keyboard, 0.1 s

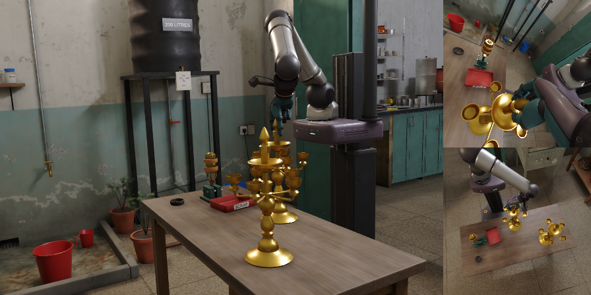R 179 159 1320, -1 100 0, -6 0 100, 20, tips 8 29 124, 24 63 125, 8 65 126, -10 42 56, -22 42 51. Base. Camera 462, -1 15 99, 100 5 0

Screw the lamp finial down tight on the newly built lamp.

> x15 thumb 2 0 0
